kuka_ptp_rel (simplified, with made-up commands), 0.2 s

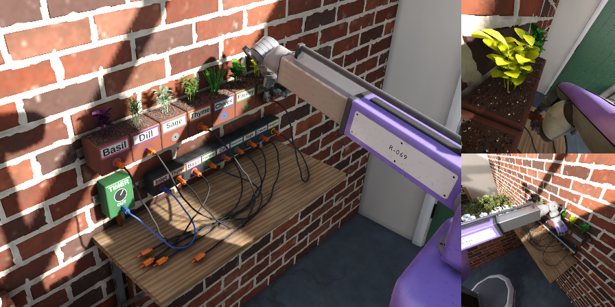R joints 12 98 223 -32 -82 94, 788 -249 265, 30 3 -95, -16 -98 -9, 0, tips 13 39 122, 16 61 122, 7 33 70, -8 29 64, -17 31 57. Torso joints 709. Base. Camera -27 817 878, 58 -62 -53, -73 -68 0

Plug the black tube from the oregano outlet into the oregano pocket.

PTP_REL {A1 -0.16, A2 -0.04, A3 4.4, A4 -0.33, A5 -0.76, A6 1.03}
SET_thumb({thumb_x 0.6, thumb_y 1.0, thumb_z -1.0})
